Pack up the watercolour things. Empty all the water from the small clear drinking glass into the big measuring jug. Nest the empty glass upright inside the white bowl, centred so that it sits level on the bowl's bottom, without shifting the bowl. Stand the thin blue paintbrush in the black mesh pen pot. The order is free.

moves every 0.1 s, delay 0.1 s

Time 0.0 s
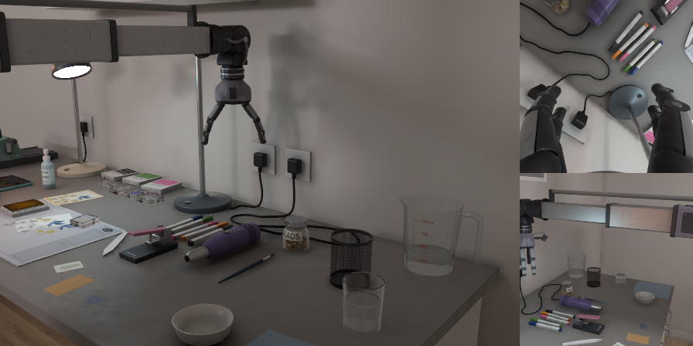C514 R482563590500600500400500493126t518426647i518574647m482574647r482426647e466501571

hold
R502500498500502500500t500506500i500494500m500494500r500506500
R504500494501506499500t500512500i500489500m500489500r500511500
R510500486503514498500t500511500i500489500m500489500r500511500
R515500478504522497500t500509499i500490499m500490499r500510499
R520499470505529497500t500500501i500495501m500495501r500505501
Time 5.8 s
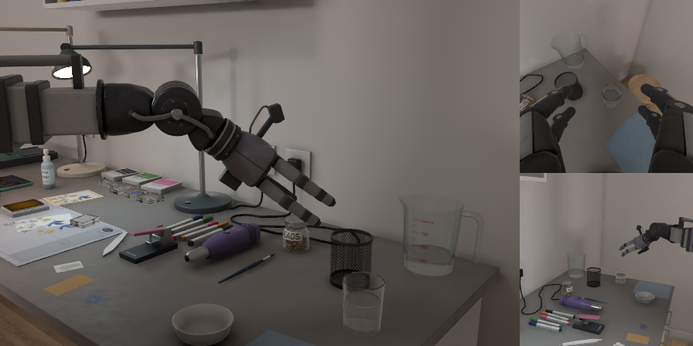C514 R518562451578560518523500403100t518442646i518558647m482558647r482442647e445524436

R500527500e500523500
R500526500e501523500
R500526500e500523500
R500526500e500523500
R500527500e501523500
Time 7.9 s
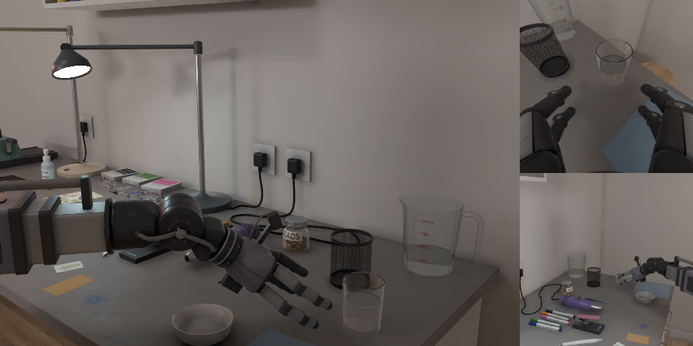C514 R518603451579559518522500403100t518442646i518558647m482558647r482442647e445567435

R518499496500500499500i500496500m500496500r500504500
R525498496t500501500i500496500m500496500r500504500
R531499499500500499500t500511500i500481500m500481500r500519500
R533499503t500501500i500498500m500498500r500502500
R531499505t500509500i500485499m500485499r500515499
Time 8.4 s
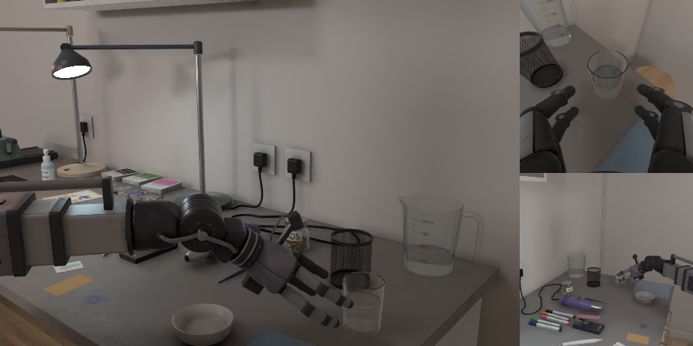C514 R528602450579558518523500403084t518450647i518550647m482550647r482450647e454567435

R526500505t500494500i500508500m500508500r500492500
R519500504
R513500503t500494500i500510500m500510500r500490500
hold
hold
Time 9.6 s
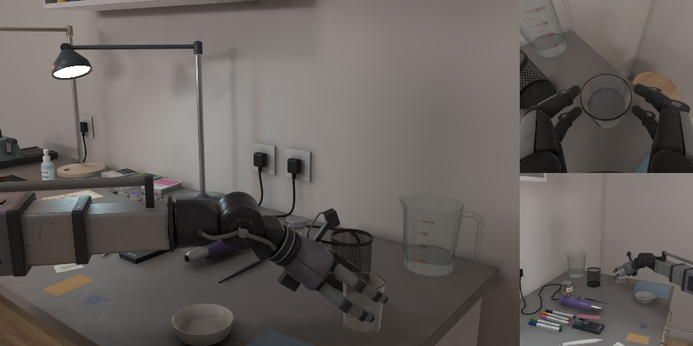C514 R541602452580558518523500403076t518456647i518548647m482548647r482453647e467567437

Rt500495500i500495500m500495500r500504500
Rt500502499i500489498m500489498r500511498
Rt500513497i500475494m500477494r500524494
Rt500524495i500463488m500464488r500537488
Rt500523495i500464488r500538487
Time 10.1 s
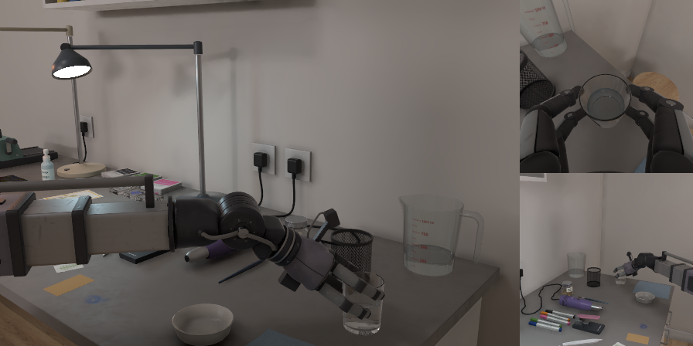C514 R541602452579558518523500403059t518461646i518536646m482535646r482463646e467567437

Rm500466489r500537488
hold
hold
R500498500
R500494500e499495500
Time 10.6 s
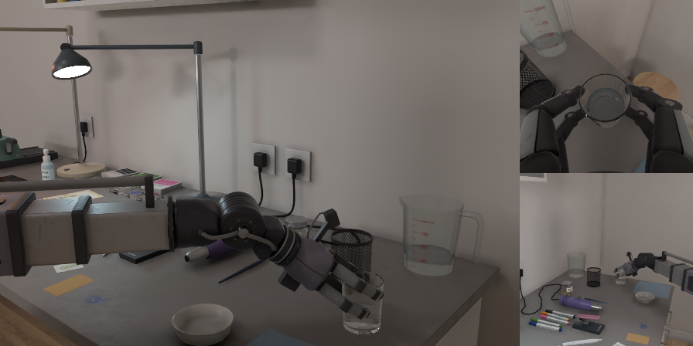C514 R540602452579558518523500403057t519462646i518535646m482534646r482464646e467567437

R500488500e499489500
R500481500e499482500
R500475500e498478499
R500470500e497476499
R499470500e497477499
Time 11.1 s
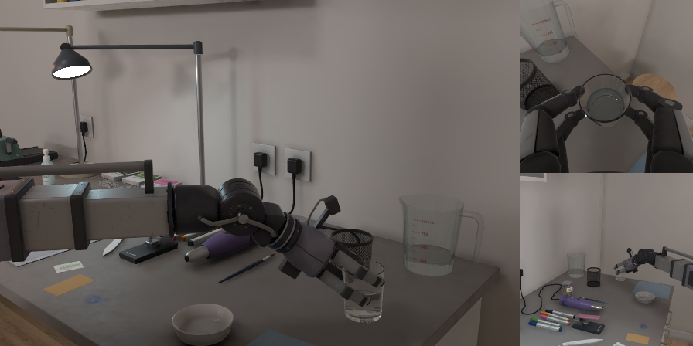C514 R541595452580558518523500403057t519462646i518535646m482534646r482464646e467560437

R499471500e497477499
R500471500e498477499
R500472500e499477499
R500474500e500477500
R500473500e499477500
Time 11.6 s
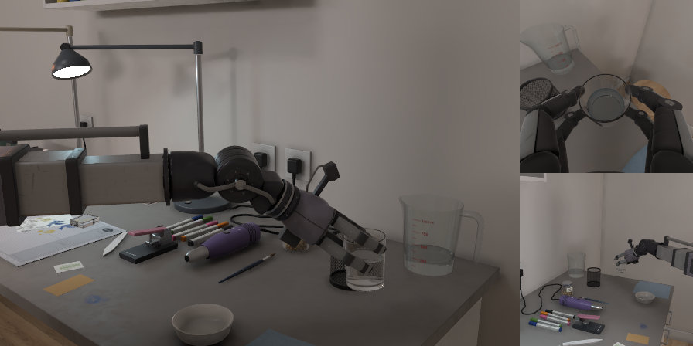C514 R541583452581556519523500403057t519462646i518535646m482534646r482464646e466547437

R500474500e499477500
R499474500e499477499
R499472500e499477499
R500472500e499476499
R500473500e500477499
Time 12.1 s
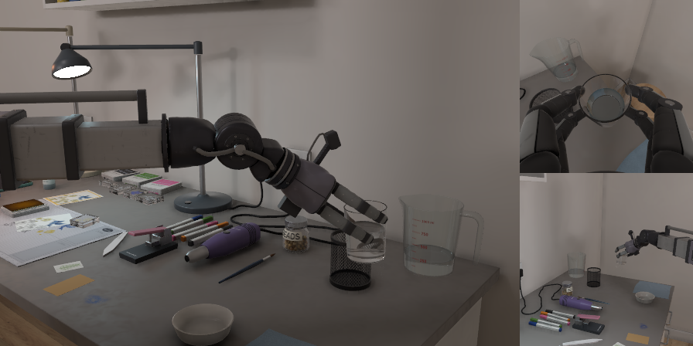C514 R541571452581556519523500403057t519462646i518535646m482534646r482464646e466535437

R500474500e500477500
R499478500e501477500
R500484500e502482500
R500492500
hold
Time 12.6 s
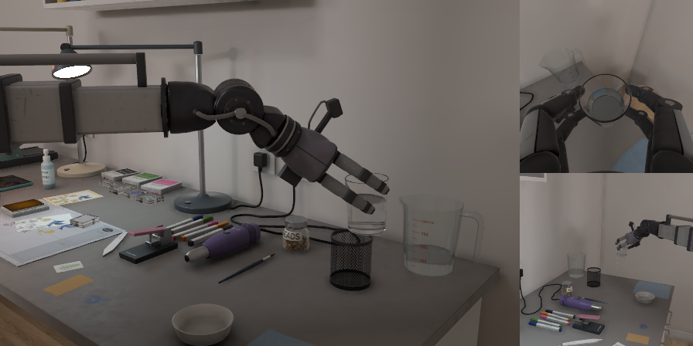C514 R541558452580558518523500403057t519462646i518535646m482534646r482464646e467523437

hold
hold
R504499502
R510499506
R519500511500499500500
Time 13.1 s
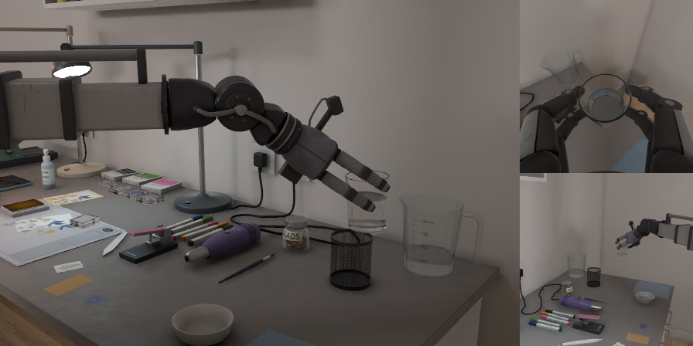C514 R541558452580558518523500403057t519462646i518535646m482534646r482464646e467523437

R528501517
R538501523
R543501527
R546500530500499500500
R546500532
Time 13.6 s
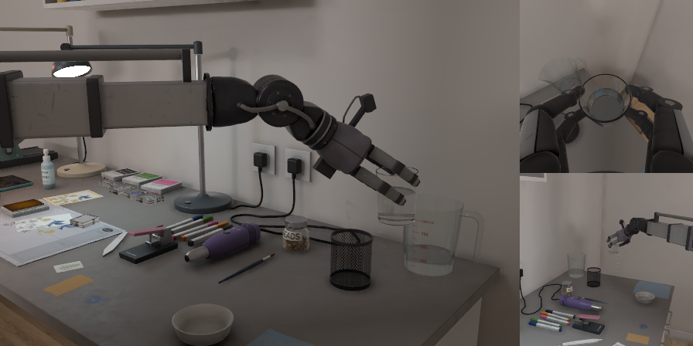C514 R554558460579558519523500403057t519462646i518535646m482533646r482464646e484523445

R546500534
R545500534500499501500
R543501535498497501500
R541502534495495500500
R529506527488490500500
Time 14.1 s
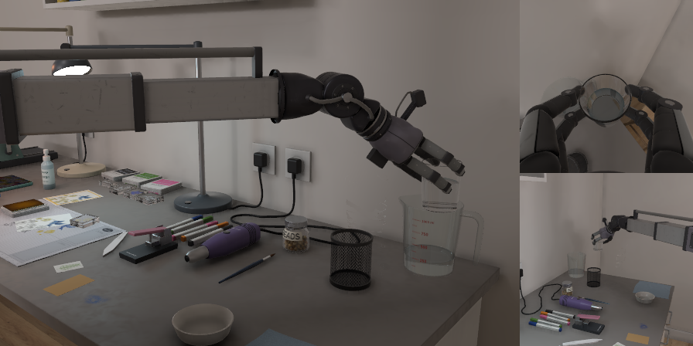C514 R578559478578559520525500403057t519462646i518535646m482533646r482464646e508522461

R516510519481485501500
R507511511477482501500
R505511509476480501500
R506510509477480500500t500527494i500461487m500462487r500541486
R507508509479481500500
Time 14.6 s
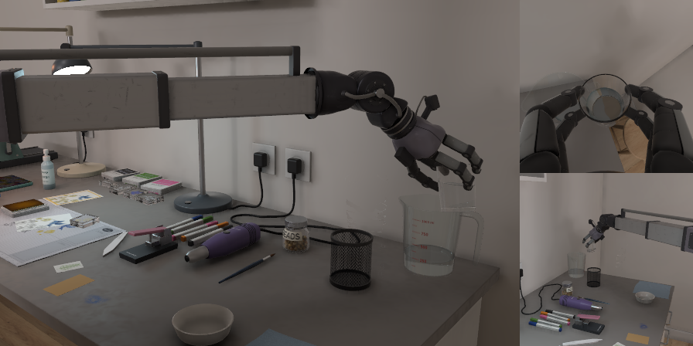C514 R590564489572567519550470419057t519462646i518535646m482533646r482464646e522522470

R506507508481481500500
R506505507483482500500
R505503507484484499500
R505503507486486499500
R504502506487487499500
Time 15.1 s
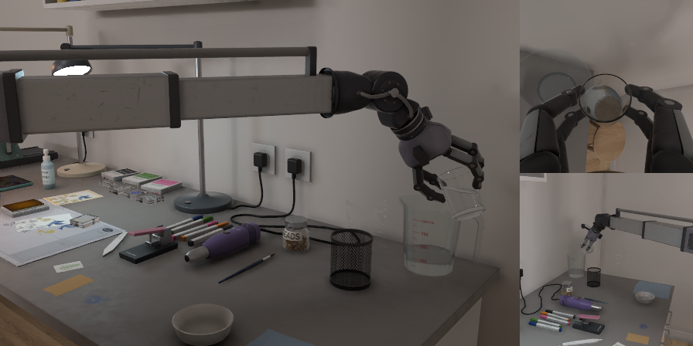C514 R593567493567572518569449449057t519462646i518535646m482533646r482464646e528523475

R504501504489488498500
R503500504489488498500
R503500504490489498500
R503500504490489498500
R503500504490489498500
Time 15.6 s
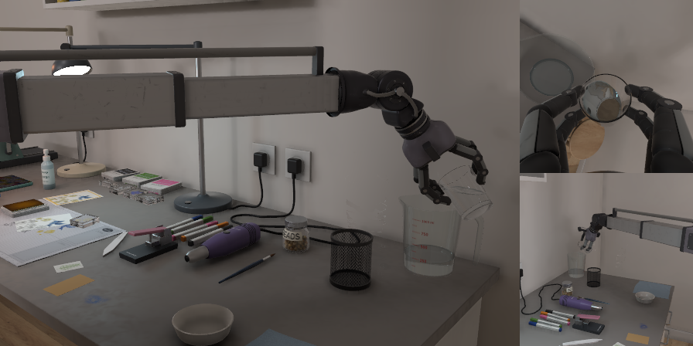C514 R595568496565574517576438481057t519462646i518535646m482533646r482464646e531523478

R503499504490489497500
R503499504490489497500
R502498505491489497500
R502498505491489497500
R502498505490490496500
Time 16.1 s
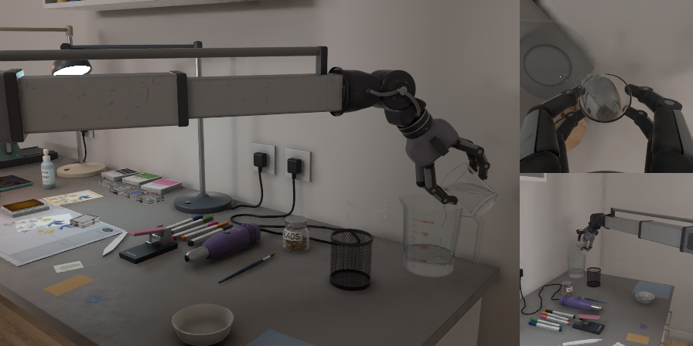C514 R596568498565574517574433507056t519462646i518535646m482533646r482464646e533523480

R502497505490490496500
R501497505490489496500
R501497505491489496500
R500496505491489496500
R500496506490489495500
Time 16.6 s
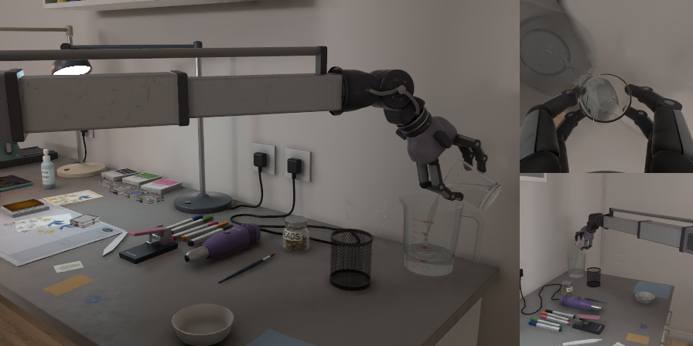C514 R597567500567572517566431530056t519462646i518535646m482533646r482464646e533523482

R500496506490490495500
R500496506490490494500
R500496505491490494500
R499496504491490494500
R499495504490490494500
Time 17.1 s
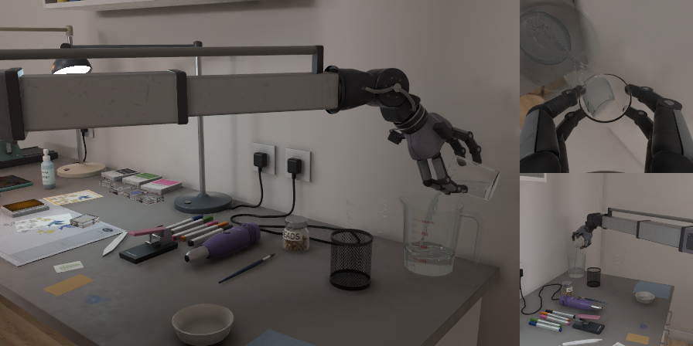C514 R598565504570569518552434553056t519462646i518535646m482533646r482464646e531522484

R498494505490490494500
R498494505490491494500
R498494505490491493500
R497493505490490493500
R496492506489489492500
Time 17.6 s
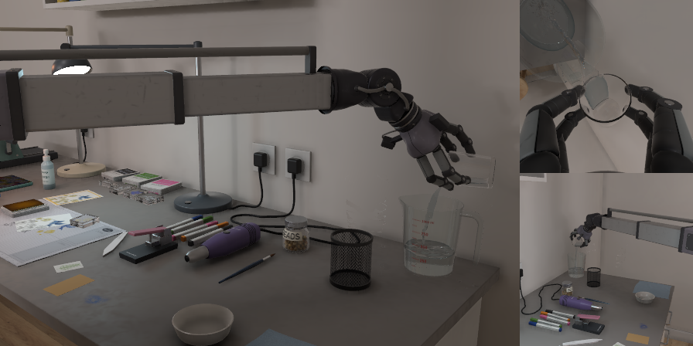C514 R597562506574564519533441574056t519462646i518535646m482533646r482464646e528523486

R496490506488489491500
R496489506487490490500
R496488505487490490500
R496488504488491490500
R497491502491493492500
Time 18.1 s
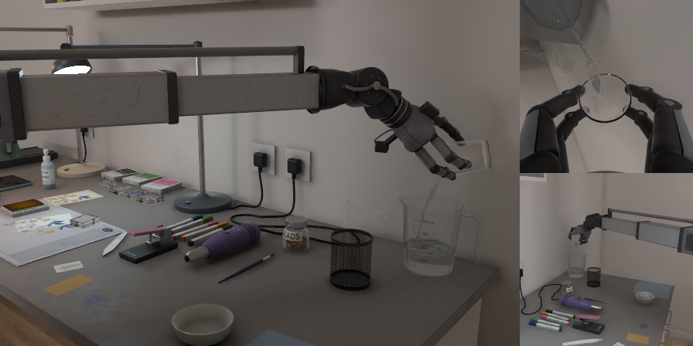C514 R595557509580556520509456589056t519462646i518535646m482533646r482464646e523523488

R497494502494495495500
R499497501
hold
hold
hold
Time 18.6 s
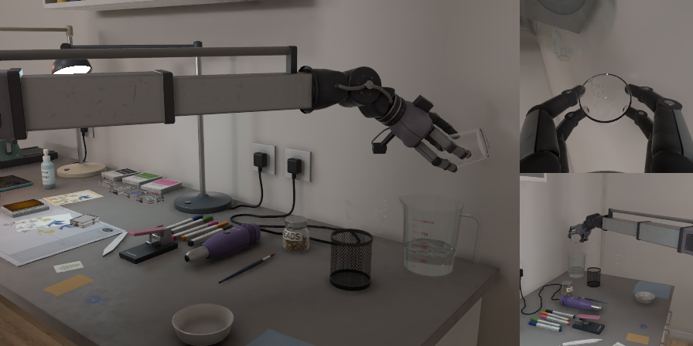C514 R595555510583552521498464593056t519462646i518535646m482533646r482464646e520523488

hold
hold
hold
R500499500500500499500
hold
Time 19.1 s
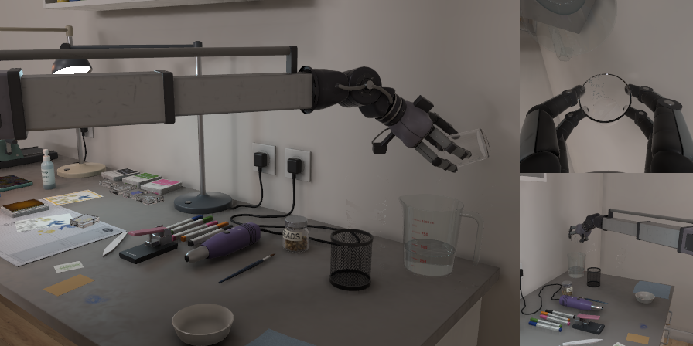C514 R595555510583552521499464593056t519462646i518535646m482533646r482464646e520523488

R499499500
hold
hold
hold
hold
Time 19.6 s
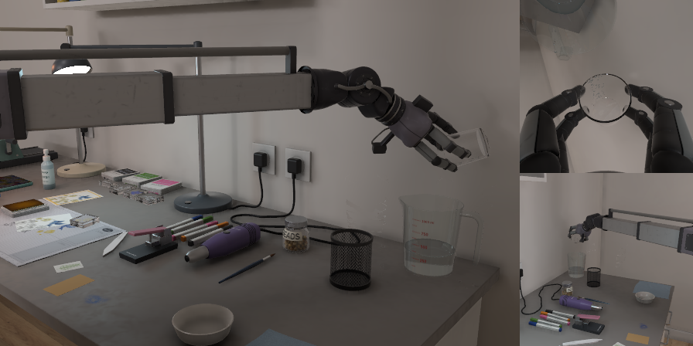C514 R594554510583551521498464593056t519462646i518535646m482533646r482464646e520523488

R502500499503502501500
R505500497508505502500
R510501495516510504500
R514501494523514506500
R515501492528517508500
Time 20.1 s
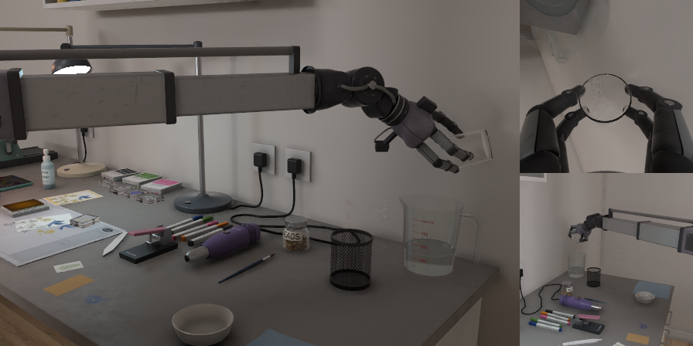C514 R597554509583552521507453588056t519462646i518535646m482533646r482464646e522523487

R514501489531518509500
R507500484532518509500
R501499480533518509500
R493498476534518509500
R487498475534517510500
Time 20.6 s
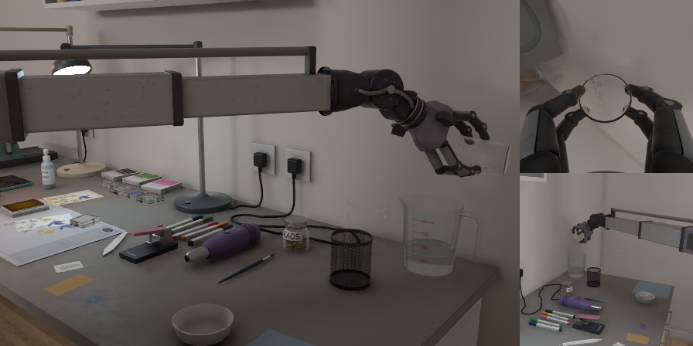C514 R602555502582553524539420545056t519462646i518535646m482533646r482464646e528523480

R480498471534516510500
R474497469534515511500
R463498465533512512500
R454500462531509513500
R446501461527506514500
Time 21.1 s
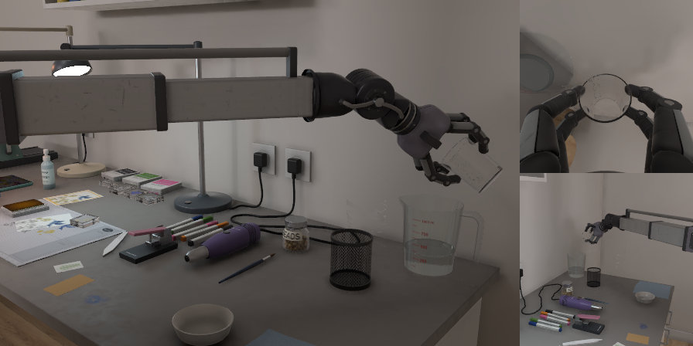C514 R590554488579551533559421481056t519462646i518535646m482533646r482464646e517523461

R444501464522503513500
R442502467517500512500
R439503468514499512500
R440503472511498511500
R439504474510497511500
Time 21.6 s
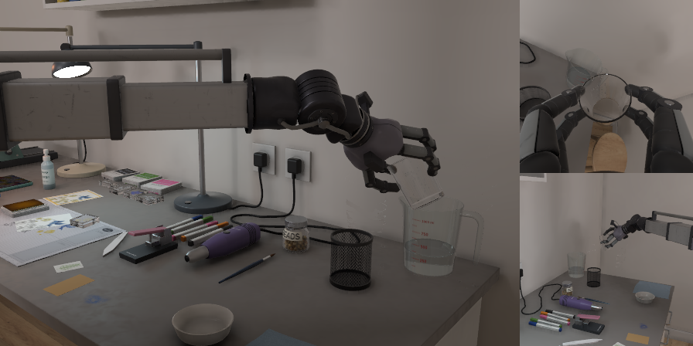C514 R560555470569553549572450452056t519462646i518535646m482533646r482464646e493523436

R438504475508496510500
R438504477507495510500
R436504478506495510500
R436504479505495510500
R437504482504495509500
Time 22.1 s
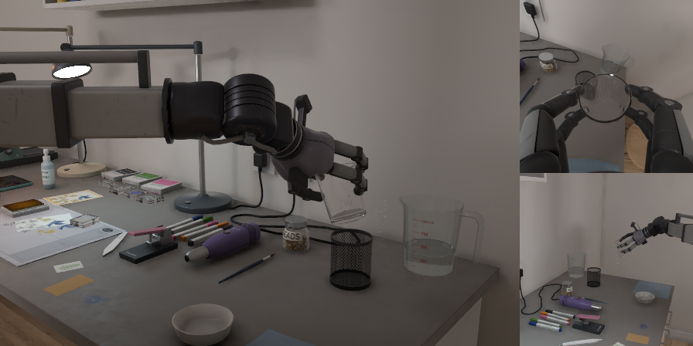C514 R527557457555556562583472451057t519462646i518535646m482533646r482464646e468523418

R436504483504495509500
R435504483503496510500
R437504485503496510500
R441504487502496509500
R447503489502496508500
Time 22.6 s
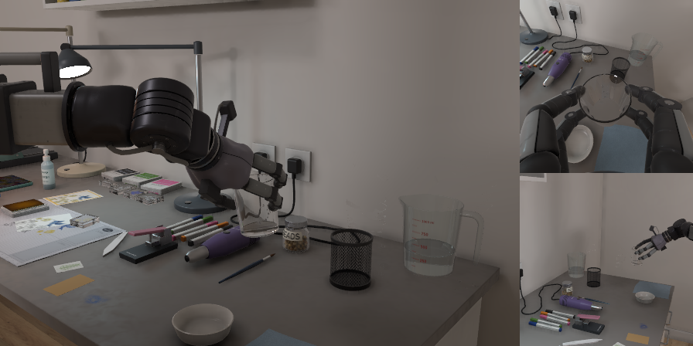C514 R494559449541559570589490456056t519462646i518535646m482534646r482464646e444523407

R462503493501497506500
R477502495500498504500
R490501498500499502500
hold
R500501500500500501500
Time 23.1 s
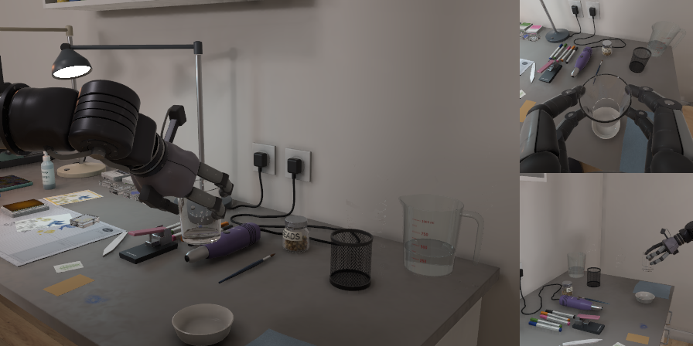C514 R476560445532560573592499460056t519462646i518535646m482534646r482464646e431523403

hold
hold
hold
hold
hold
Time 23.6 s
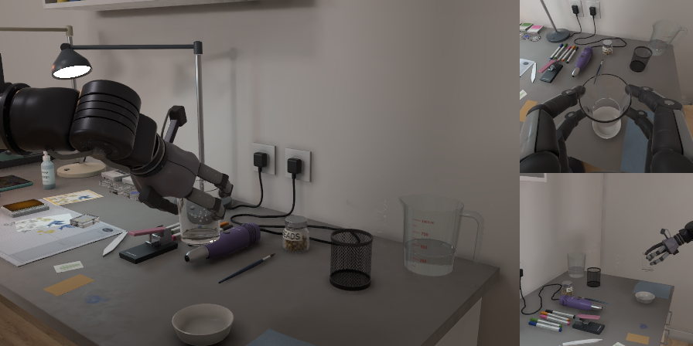C514 R476560445532561573592500460056t519462646i518535646m482534646r482464646e431523403

hold
hold
R500502500
R500507500e500507500
R500514500e500514500
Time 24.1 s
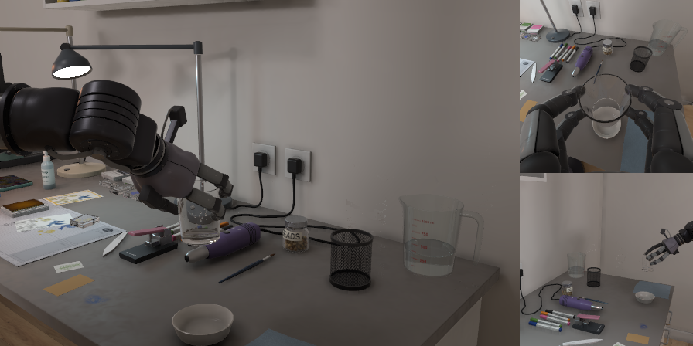C514 R476560445532561573592500460056t519462646i518535646m482534646r482464646e431523403

R500520500e500519500
R500527500e501523501
R500530500e501524502
R500529500e501523502
R500527500e500523501
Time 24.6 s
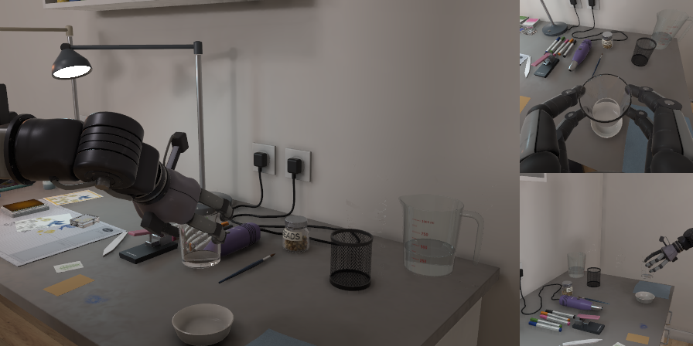C514 R476569445532562572592500460056t519462646i518535646m482534646r482464646e432533404

R500527500e500523500
R500526500e500523500
R500526500e500523500
R500525500e500523500
R499525500e500523500
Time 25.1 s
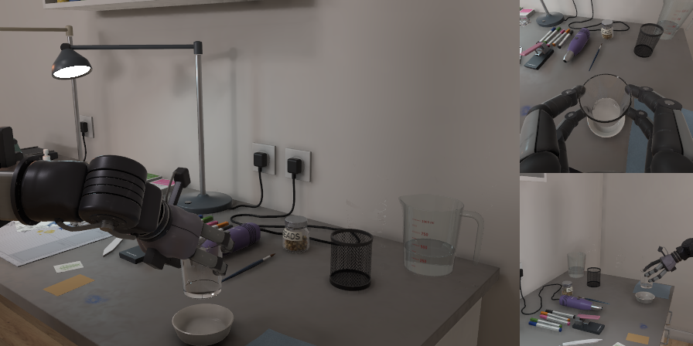C514 R476582445531562572592500460056t519462646i518535646m482534646r482464646e432545404

R499522500e499523499
R500515499e499518498
R500507499e500509499
R500501500
hold
